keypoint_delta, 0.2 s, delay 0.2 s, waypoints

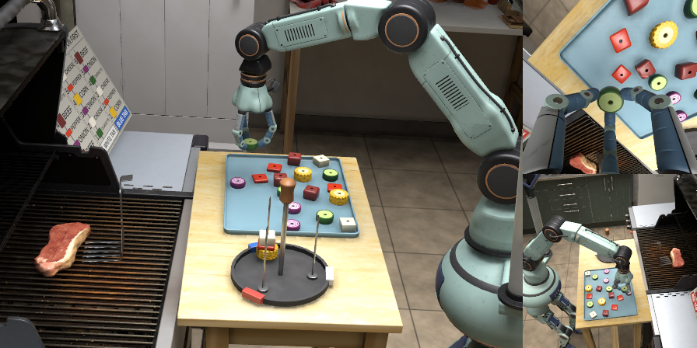R 16 779 1620, 0 100 0, 41 0 -91, 34, tips 0 -25 146, 22 13 146, -21 12 146. Base. Camera 1832, 3 47 88, 100 -6 0

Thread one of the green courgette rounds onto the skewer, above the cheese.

R509468408508500486496499513t500506498i491494496m508496497 B500500500
